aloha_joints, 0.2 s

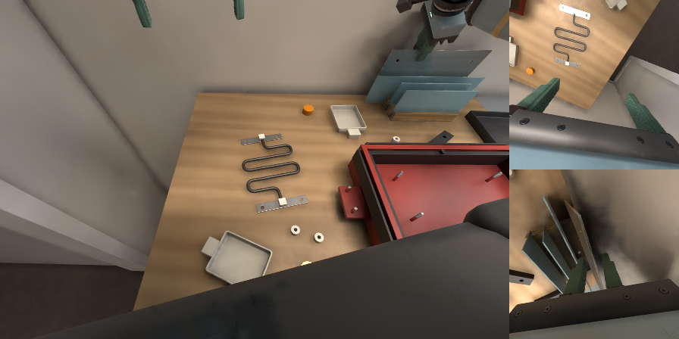R joints 127 53 -87 57 69 -86 110, 647 -581 153, 25 -33 -91, 91 -25 34, 26. L joints 150 0 -92 56 117 -106 59, 526 -15 320, 0 1 -100, 0 100 1, 110. Torso joints 379. Base. Head -14 55. Camera 194 -17 420, 56 -13 -82, -23 -97 0
[2.624, -0.001, -1.598, 0.976, 2.045, -1.851, 1.038, 1.00, 2.210, 0.926, -1.522, 0.987, 1.197, -1.503, 1.925, 0.24, 0.379, 0.000, 0.000, 0.000, -0.237, 0.961]

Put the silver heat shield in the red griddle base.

[2.624, -0.002, -1.599, 0.975, 2.045, -1.851, 1.037, 1.00, 2.210, 0.925, -1.521, 0.985, 1.197, -1.501, 1.924, 0.24, 0.379, 0.000, 0.000, 0.000, -0.237, 0.961]
